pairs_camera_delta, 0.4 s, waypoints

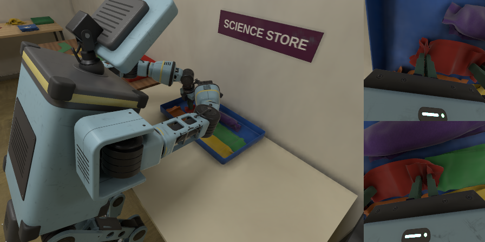R 141 -11 1139, 12 73 67, 62 48 -63, 15. L 52 -84 1226, 11 72 69, 61 50 -62, 4. Base. Camera 714, 2 -79 -62

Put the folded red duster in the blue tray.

R: position x=-3 y=+0 z=+6 grip=+11 | L: position x=-8 y=-6 z=+10 rotation rx=+0.0 ry=-0.1 rz=+0.0 grip=+1
